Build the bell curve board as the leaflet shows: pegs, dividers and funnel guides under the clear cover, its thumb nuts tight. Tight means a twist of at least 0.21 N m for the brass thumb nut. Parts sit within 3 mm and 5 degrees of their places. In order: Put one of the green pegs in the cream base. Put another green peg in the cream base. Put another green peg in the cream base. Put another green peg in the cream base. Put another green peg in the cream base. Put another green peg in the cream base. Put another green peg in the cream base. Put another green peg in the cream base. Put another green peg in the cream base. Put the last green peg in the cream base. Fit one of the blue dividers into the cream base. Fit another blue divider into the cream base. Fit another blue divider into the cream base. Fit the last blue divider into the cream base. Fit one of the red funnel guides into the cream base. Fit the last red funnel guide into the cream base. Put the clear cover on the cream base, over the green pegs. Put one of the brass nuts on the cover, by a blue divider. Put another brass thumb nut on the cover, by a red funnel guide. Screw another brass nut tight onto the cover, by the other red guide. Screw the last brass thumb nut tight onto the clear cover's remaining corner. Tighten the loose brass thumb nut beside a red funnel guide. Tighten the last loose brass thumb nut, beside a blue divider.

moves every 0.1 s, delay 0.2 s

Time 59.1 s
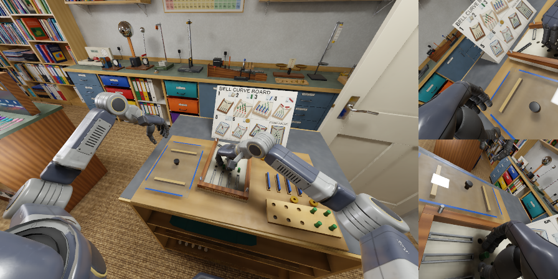C540 R515625354498600505430495572024t515527624i524566625m506566626r490541564l478540557e594591285 L444602373500600500440500420039t515480624i521426625m504426625r488426622l472424609e393587294

R513479491l500500501
R523479485r500499501e519493488
R534482478e526496479
R542486473l501499501e529502470
R544490472499500501500e528505465
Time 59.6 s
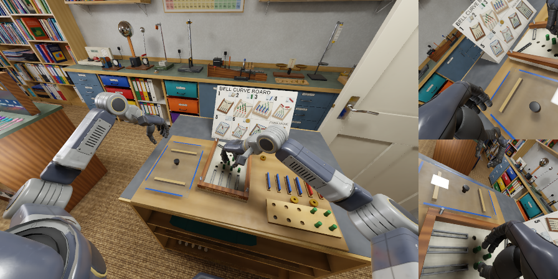C540 R524615348498600506430495572024t515527624i524566625m506567626r490540566l478540559e602588280 L444602373500600500440500420039t515480624i521426625m504426625r488426622l472424609e393587294

R544493471
R545495471
R545496471
R545498471e516507457
R545500471499500501500e513507456
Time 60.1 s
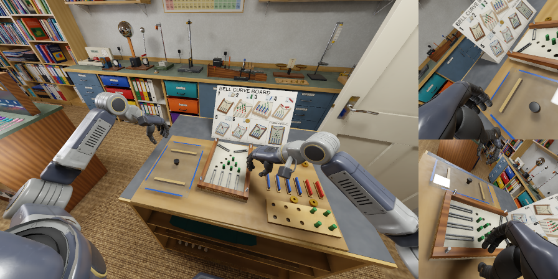C540 R548611333497600506431494572024t515527624i524566625m506567626r490540566l479539560e614592258 L444602373500600500440500420039t515480624i521426625m504426625r488426622l472424609e393587294

R545502471e508508456
R545503471e504509458
R545504472e501509459
R544507472e498508462
R543510473e495508465
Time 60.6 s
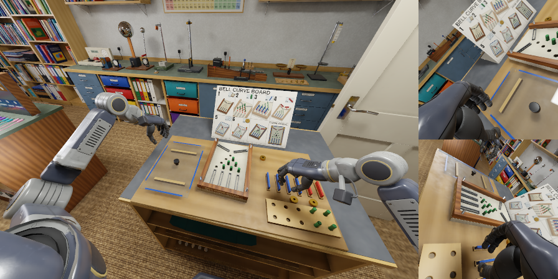C540 R572612318496600505431494572024t515527624i524566625m506567626r490540566l479539560e618597234 L444602373500600500440500420039t515480624i521426625m504426625r488426622l472424609e393587295

R538514476499499501500e493509470
R530516481
R520517487
R510516493
R503511497
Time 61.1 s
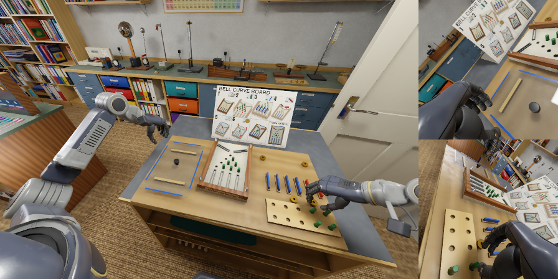C540 R591620307495600505430493571024t515527624i524566625m506567626r490540566l479539560e614603219 L444602373500600500440500420039t515480624i521426625m504426625r488426622l472424609e393587295

R500505499
hold
hold
R499503499t500503500i500497500m500496500
R499508500t500505500i500496500m500494500
R499509500i500496500
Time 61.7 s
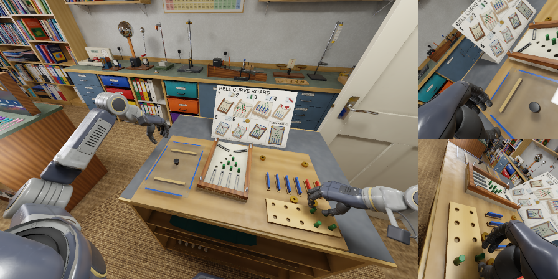C540 R591623307495600504430494571024t515527624i524566625m506566626r490540566l479539560e612605218 L444602373500600500440500420039t515480624i521426625m504426625r488426622l472424609e393587295

R499507499t500504500i500495500m500494500
R500504499t500504500i500495500m500494500
Rt500504500i500495500m500494500
R500500499t500504500i500495500m500494499
Rt500504500i500495500m500494499
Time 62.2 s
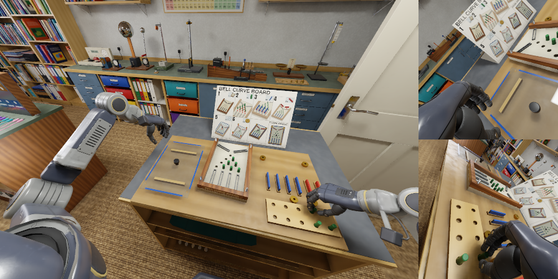C540 R591627307495600504430494571009t515534624i524559625m506557626r490540566l479539560e611606217 L444602373500600500440500420039t515480624i521426625m504426625r488426622l472424609e393587295

Rt500501499i499499499m500499499
R500498499t501506498i499498499m500498499r500500499l500500499
R500492499t501511496i499497498m499497498r500500497l500500497
R498484500t501512496i499495498m499496498l501500497
R491478507i499494498r500500497e512486512
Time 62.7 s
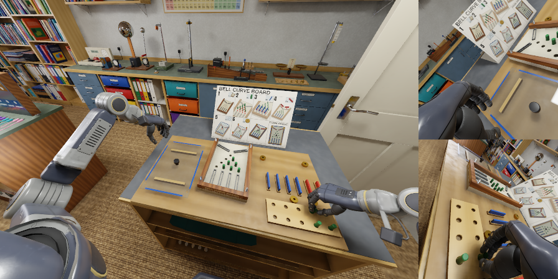C540 R591626307495600504430494571005t515536624i524557625m507554625r490540565l479539559e611606218 L444602373500600500440500420039t515480624i521426625m504426625r488426622l472424609e393587295

R483476516t501507498m500497499r500500497l501501497
R474478526t501505499m501499500
R467481533t501504499r500500497l500500498
R463485537r500500497l500500498
R462488537t501506498e503484546
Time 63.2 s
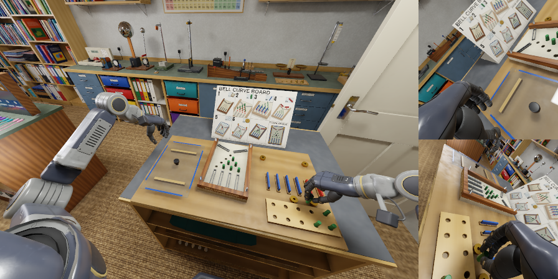C540 R582615316496600504430494571001t515538624i525557626m506551624r490540561l479540554e617598232 L444602373500600500440500420039t515480624i521426625m504426625r488426622l472424609e393587295

R462490537t501507498i498492497r500501498l500501498e499483547
R462492537t501508498e494485547
R462494537501501500500l500501499e489487547
R462496538t501508497i497492497r499501499l500501499e485488546
R462498538e482488544
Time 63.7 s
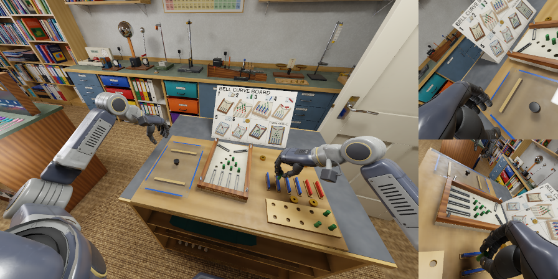C540 R562610336496600504430494571001t515538624i525557625m506551624r491540558l479540552e616590257 L444602373500600500440500420039t515480624i521426625m504426625r488426622l472424609e393587294

R463500538r500501499l500501499
R463502538
R463504537
R464507536i498492497r499502499
R466511535e468494530
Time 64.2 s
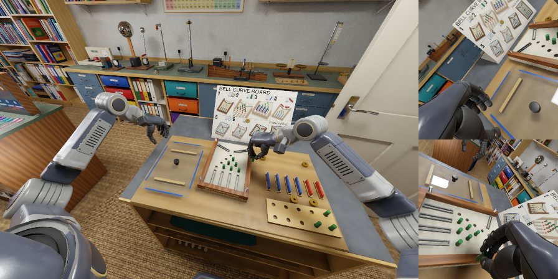C540 R541610358496600504430494572001t515538623i524557626m506551624r490541556l478542551e603584280 L444602373500600500440500420039t515480624i521426625m504426625r488426622l472424609e393587294

R472517529e472496523
R481520520
R491519510
R498515503
R501508500
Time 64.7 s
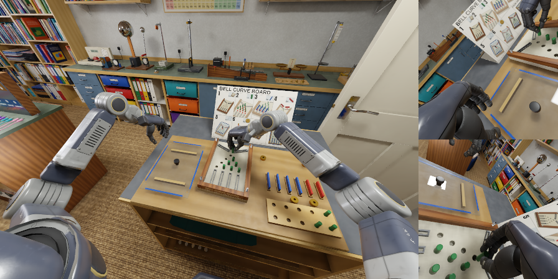C540 R525618373496600504431495572001t515538623i524557626m506551624r490543556l478542551e590583291 L444602373500600500440500420039t515480624i521426625m504426625r488426622l472424609e393587294

R502503499
hold
hold
hold
R502501499499500502500
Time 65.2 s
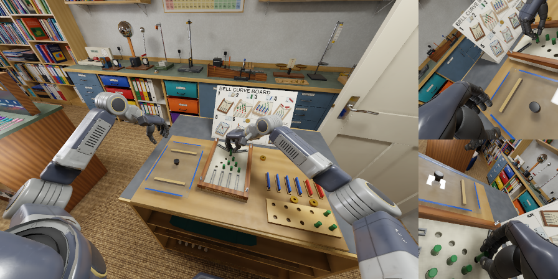C540 R525621374496600504431494572001t515538623i524557626m506551624r490543556l478542551e590584290 L444602373500600500440500420039t515480624i521426625m504426625r488426622l472424609e393587294

R502502499497500504500
R502503500
R501504500i498491497m500501501
R501504500
R501504499
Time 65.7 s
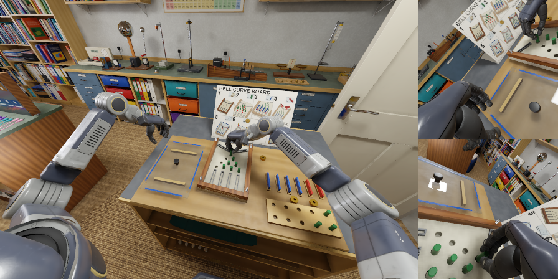C540 R525622374492600501431494572001t515538623i524557626m506551624r490543556l478542551e589586290 L444602373500600500440500420039t515480624i521426625m504426625r488426622l472424609e393587294

R500504498t501504499i498492497m500502501
R501505498
R501505499
R501504499
hold
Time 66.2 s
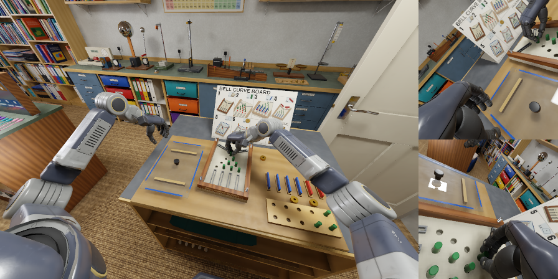C540 R526625374492600501431494572001t515538624i524557625m506551625r490543556l478542551e589587290 L444602373500600500440500420039t515480624i521426625m504426625r488426622l472424609e393587294

hold
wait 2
Rt501504499i498494498
Rt500502499i499498499m500501500
Rt500499500i500501500
Rt500498500i500502500m500502500
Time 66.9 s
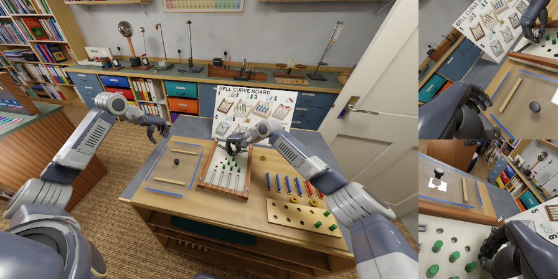C540 R525626374492600501431494572002t515538624i524558626m506551625r490543556l478542551e589587290 L444602373500600500440500420039t515480624i521426625m504426625r488426622l472424609e393587294

Rt500496500i500502500m500504500
Rt500496500i500503500m500505500
Rt500492501i500507500m500513501r500499502l500499501
Rt500494501r500498506l501498505
Rr500499504l500498504
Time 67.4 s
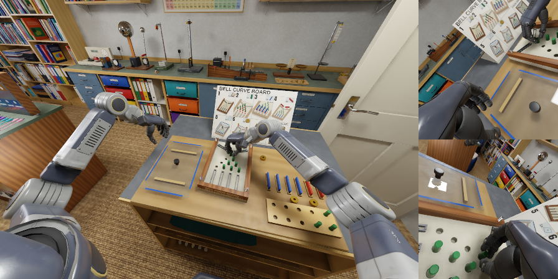C540 R526626374492600501431494572013t514532624i524562626m506558625r490543556l478542551e589587290 L444602373500600500440500420039t515480624i521426625m504426625r488426622l472424609e393587294

Rr501497504l501498506
Rr501498504
Rl501500504
R500498499r500500502l500500502
R501492499r499500502
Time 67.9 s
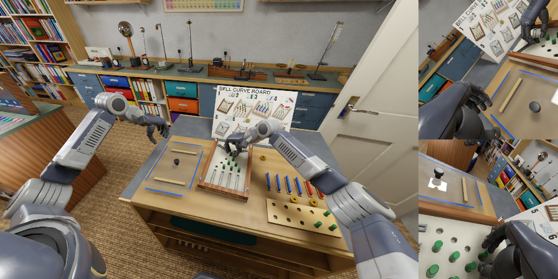C540 R526626374492600501431494572024t514528625i524567626m506566626r491539564l479539558e589587290 L444602373500600500440500420039t515480624i521426625m504426625r488426622l472424609e393587294

R502485497r499501501
R506479491r500501501
R513477483r500501501
R522479473e525496484
R529483464e531499476
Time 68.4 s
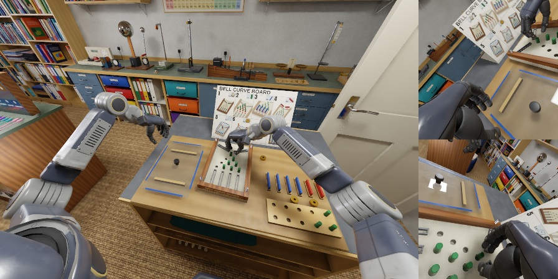C540 R528618371492600502431493572024t514528625i524567626m506566626r490540566l478539559e592585288 L444602373500600500440500420039t515480624i521426625m504426625r488426622l472424609e393587294

R532487460500499499500e531503471
R532490459e529506468
R533493458
R533495457
R533496457500500499500
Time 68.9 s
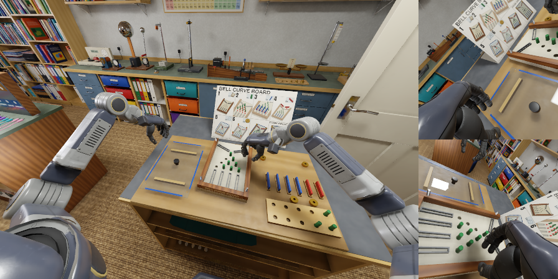C540 R545611350493600503431493572024t514528625i524567626m506566626r490540566l478539559e609587271 L444602373500600500440500420039t515480624i521426625m504426625r488426622l472424609e393587294

R533497458e518509458
R533499458e515508456
R533501458e511510454
R533502457500500500500e506512453
R533503458e502513453
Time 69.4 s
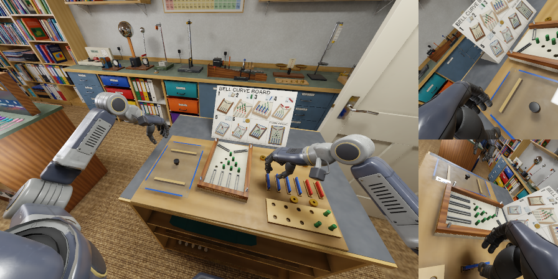C540 R562610328494600504431493572024t514528625i524567626m506566626r490540566l478539559e618593247 L444602373500600500440500420039t515480624i521426625m504426625r488426622l472424609e393587294

R533505458e498512453
R533507458500499499500
R532510459
R530513462
R525517468
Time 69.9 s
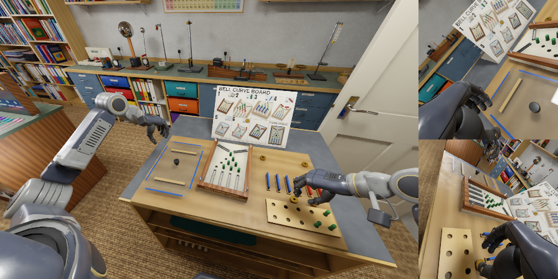C540 R580613306495600505431493572024t514528625i524567626m506566626r490540566l478539559e615601221 L444602373500600500440500420039t515480624i521426625m504426625r488426622l472424609e393587295

R519519476e485511474
R511518486e489507484
R504515495e493506493
R500508499500500499500
R499502499
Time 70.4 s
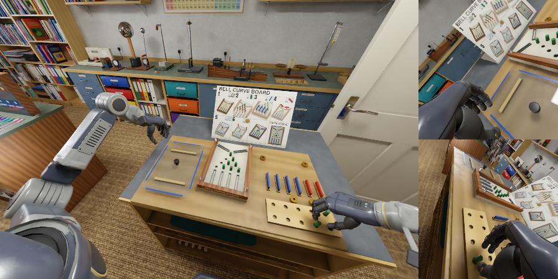C540 R589623296495600504430493572024t514528625i524567626m506566626r490540566l478539559e608607209 L444602374500600500440500420039t515480624i521426625m504426625r488426622l472424609e393587295

hold
hold
R500504499t501504500i500495500m500496500
R500508499t501506500i500494500m500495500
R500509499i500493500m500494500
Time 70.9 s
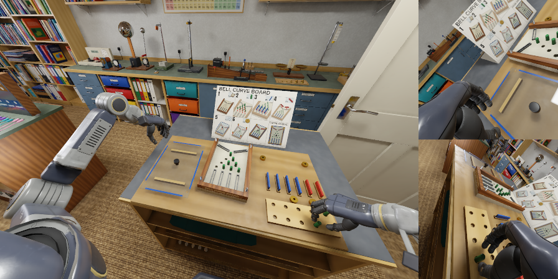C540 R589624296496600505430494572022t515529625i524566626m506565626r490540566l478539559e607608208 L444602373500600500440500420039t515480624i521426625m504426625r488426622l472424609e393587295

R500507498t500505500i500493500m500494500
R500504499t500505500i500493500m500494500
Rt500505500i499493500m500494500
Rt500505500i499493500m500494500
Rt500504499i499497499m500498499
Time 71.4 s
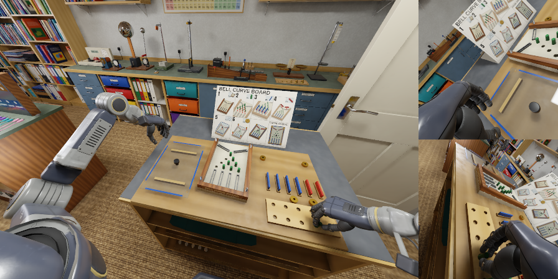C540 R589627296496600505430494572005t515536625i524556626m506556626r490540566l478539559e605610208 L444602373500600500440500420039t515480624i521426625m504426625r488426622l472424609e393587295

Rt501508496i499496497m500497497r500500498l501500499
R500499498t501513495i499496497m500496496r500500497l501500497
R500493499t501511496
R498484500t501507498i499496498m500496498r500500497l501500497
R492478506r500500497l501501497
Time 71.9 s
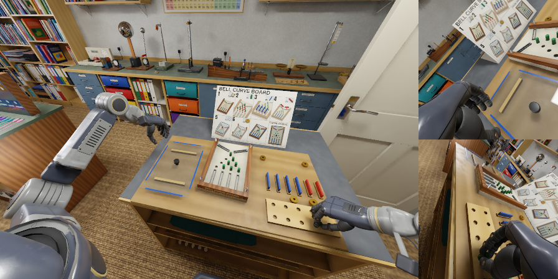C540 R589626296496600505430494572002t515538624i524554625m506556625r490540563l479539557e606609208 L444602373500600500440500420039t515480624i521426625m504426625r488426622l472424609e393587295

R485477515t500507498
R477478525r500500497l500500498e520484530
R470480531l500500498e520483538
R465484535t501509497m500495498r500501497e516485544
R464487536t501510497i498495498l500501498e511486548
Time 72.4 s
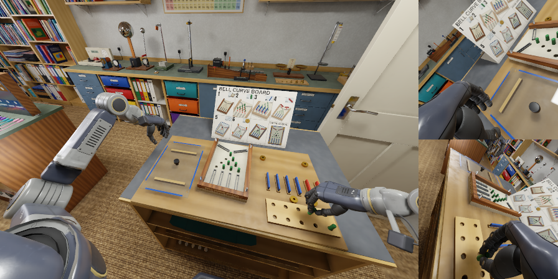C540 R579615306496600504430494571003t515537624i524554625m506556625r490540559l479540553e615602221 L444602373500600500440500420039t515480624i521426625m504426625r488426622l472424609e393587295

R464490536m500494497e506486549
R464492536r500501499l500501499e501487549
R464494537l500501499e496487550
R464495537r499501499e492488548
R464496537e488488547
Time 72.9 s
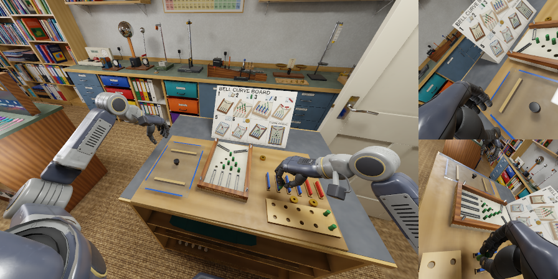C540 R559609326496600504430495571002t515538624i524554625m506556625r490541557l478541551e618593248 L444602373500600500440500420039t515480624i521426625m504426625r488426622l472424609e393587295

R464498537e485488545
R464500537
R464501537
R465503537
R466506537
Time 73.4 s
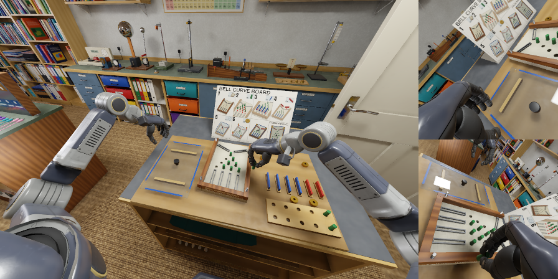C540 R539609347496600504430495571002t515538624i524554625m506556625r490542556l478541551e608587273 L444602373500600500440500420039t515480624i521426625m504426625r488426622l472424609e393587294

R467510536e471493531
R469513533e471494527
R475518526
R483521519
R493519510
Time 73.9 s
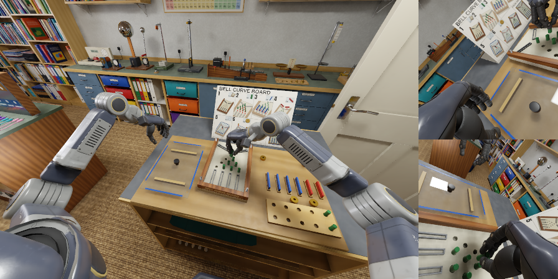C540 R521614365496600504430495571002t515538624i524554625m506556625r490542556l478541551e593584289 L444602373500600500440500420039t515480624i521426625m504426625r488426622l472424609e393587294

R499515503
R501508499
hold
hold
R501500499
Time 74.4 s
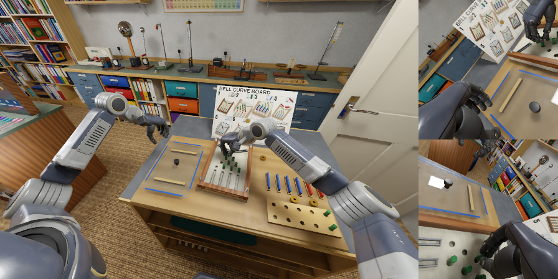C540 R519621368496600504430494572002t515538624i524554625m506556625r490542556l478541551e589586290 L444602373500600500440500420039t515480624i521426625m504426625r488426622l472424609e393587294

hold
R501500498501500498500
R500501497501501496500
R500501496501501496500
R500501497501500497500
R501502499501500498500
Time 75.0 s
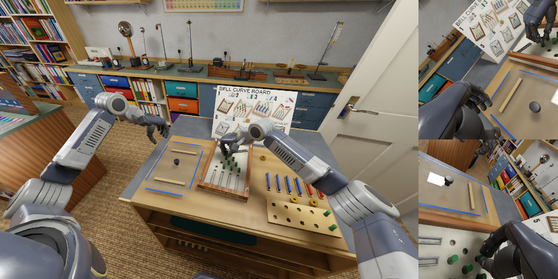C540 R519621367500600505431496572002t515538624i524554625m506556625r490542556l478541551e589586290 L444602373500600500440500420039t515480624i521426625m504426625r488426622l472424609e393587294

R500503501500500499500
R500504500
R501504499
R501505498
R501505498
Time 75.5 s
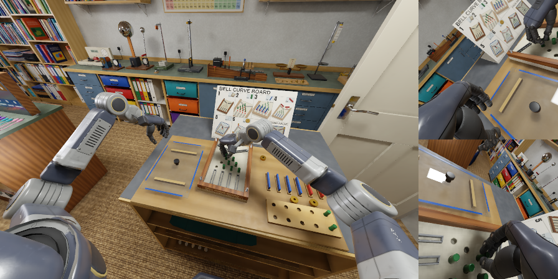C540 R519623368502600506431498572002t515538624i524554625m506556625r490542556l478541551e589586290 L444602373500600500440500420039t515480624i521426625m504426625r488426622l472424609e393587294

R501504498
R501504499
hold
hold
hold
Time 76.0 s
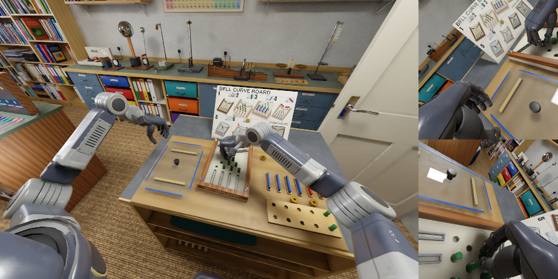C540 R519626368502600506431498572002t515538624i524554625m506556625r490542556l478541551e589587290 L444602373500600500440500420039t515480624i521426625m504426625r488426622l472424609e393587294

hold
Rt500508497i499496499m499495498r500501499
Rt500503499i500499499m500498499r500501500
Rt500499500i500501500m500501500r500499500
Rt500498500i500502500m501502500r500499500
Rt500497500i500503500m500503500
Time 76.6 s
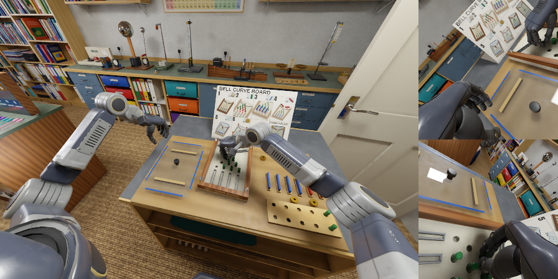C540 R519626368502600506431498572004t515537624i524555625m506557625r490542556l478541551e589587290 L444602373500600500440500420039t515480624i521426625m504426625r488426622l472424609e393587294

Rt500496500i500504500m500504500
Rt500491500i500510500m500509500r500499504l500499501
Rt500493500m500507500l500498505
Rm500504500r500499507l500499504
hold
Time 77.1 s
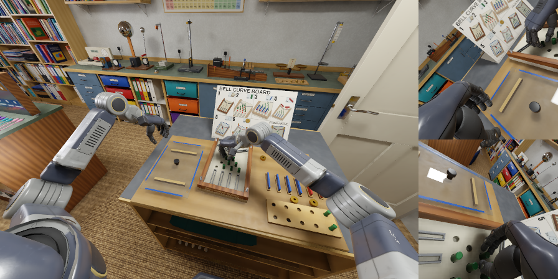C540 R519626368502600506431498572022t515528624i524565626m507566625r490540559l478540552e589587290 L444602373500600500440500420039t515480624i521426625m504426625r488426622l472424609e393587294

R500498498r500500504l501499504
R501492498i499500500r500500502l501499504
R502484498r500500502e502490503
R509479493e509489499
R518477486l500500501e517492492
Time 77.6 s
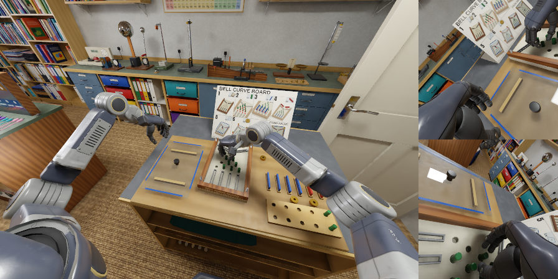C540 R519622367502600506431497572024t515527624i524567626m507566625r490540565l479539559e589585290 L444602373500600500440500420039t515480624i521426625m504426625r488426622l472424609e393587294

R529478478500500501500e525497483
R537481471e531503474
R542486467e532505469
R543490466499499501500e530506466
R543493466e527508463
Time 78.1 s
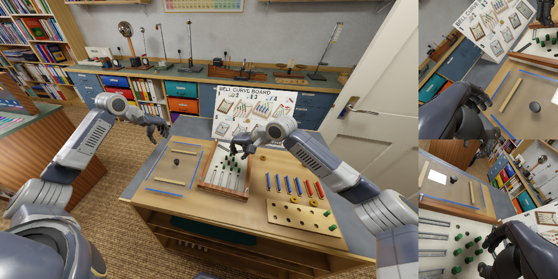C540 R535612356501600506431496572024t515527624i523567626m507566625r490540566l478539559e603585280 L444602373500600500440500420039t515480624i521426625m504426625r488426622l472424609e393587294

R543495466499500501500e524509461
R544496466499500501500e521509460
R544497466499500501500e518509458
R544499466e514510458
R544501467499499501500e510510458
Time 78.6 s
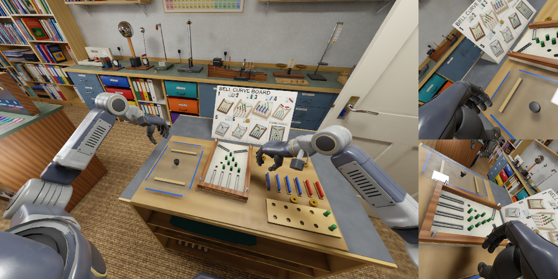C540 R558609338499600506431495572024t515527624i523567626m507566625r490540566l478539559e616590257 L444602373500600500440500420039t515480624i521426625m504426625r488426622l472424609e393587294

R543502467499499502500e506510458
R543503466e503510458
R543505466499500501500e500510460
R543507467e498509463
R542510468e495509465
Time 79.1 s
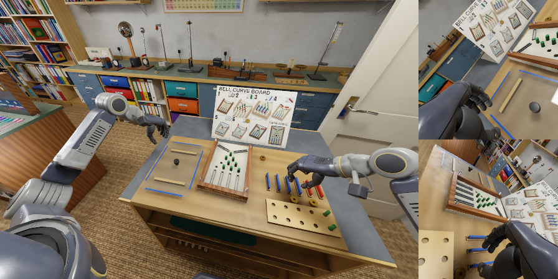C540 R581611320497600505431494572024t515527624i523567626m507566625r490540566l478539559e619596234 L444602373500600500440500420039t515480624i521426625m504426625r488426622l472424609e393587294

R540513469499500501500e493509469
R533517474e492509475
R524519481
R514518489
R505515495
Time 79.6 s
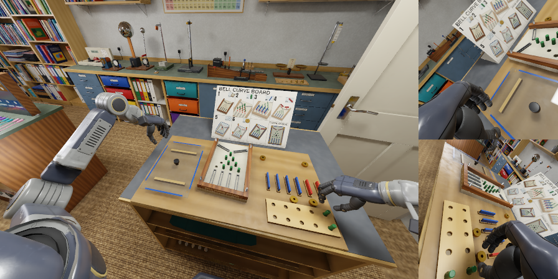C540 R600619306496600505431493572024t515527624i523567626m507566625r490540566l478539559e614601218 L444602373500600500440500420039t515480624i521426625m504426625r488426622l472424609e393587295

R501509498
R500502499500500500500
hold
hold
hold
hold
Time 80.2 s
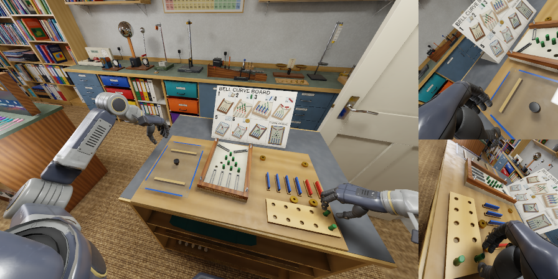C540 R602623305496600504431494572024t515527624i523567626m507566625r490540566l478539559e613603216 L444602373500600500440500420039t515480624i521426625m504426625r488426622l472424609e393587295

hold
R499499500
hold
R499500499
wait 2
R500503498t500504500i500494500m500495500
R499508498
R499509498t500504500i500494500m500495500
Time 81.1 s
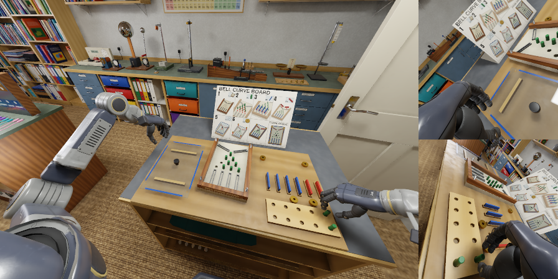C540 R602623305496600504431494572024t515527624i523567626m507566625r490540566l478539559e613604216 L444602373500600500440500420039t515480624i521426625m504426625r488426622l472424609e393587295

R499507499t500503500i500494500m500495500
R500504499t500503500i500494500m500495500
R500502499t500503501i500494500m500495500
Rt500504501i500494500m500495500
Rt500505500i500495500m500495500
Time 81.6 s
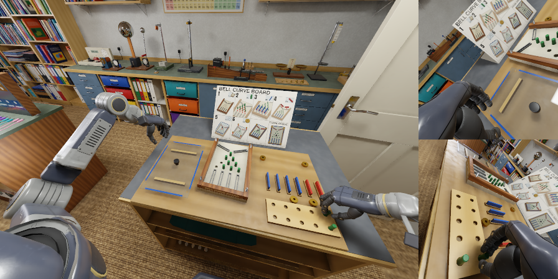C540 R602627304496600504431494572009t515533624i523556626m507558625r490540566l478539559e611606216 L444602373500600500440500420039t515480624i521426625m504426625r488426622l472424609e393587295

Rt500503499i500497499m500499499
R500498499t500508497i499496498m499497498r500500499l501500499
R500491499t501512496i499495497m499495497r500500497l501500497
R498483500i499498498
R489478506t502509497i500501499m500496498r500500497l501500497e510488508
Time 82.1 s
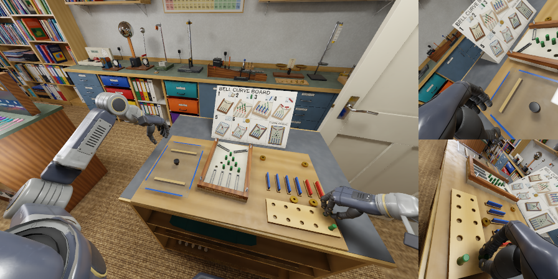C540 R602627304496600504431494572003t515535625i523550626m506555625r490540565l479539559e612605216 L444602373500600500440500420039t515480624i521426625m504426625r488426622l472424609e393587295

R480475513i500502499r500500497l501501497e512486515
R469476520e512487522
R460480525t501507498i499499498r500500497l500500498
R456484527i499497498r500501497l500500498
R455487528
